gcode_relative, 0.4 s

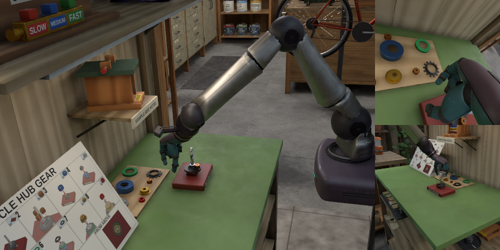R 618 127 90, 6 6 -100, 76 -65 1, 26, tips 15 18 124, 15 75 125, 6 44 74, -10 40 66, -21 39 59. Base. Camera 157 1264 770, 30 -87 -40, -95 -29 -7

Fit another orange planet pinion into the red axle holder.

G91 G1 X28.8 Y-4.5 Z-12.3 A-1.8 B1.9 C16.0 S26.1
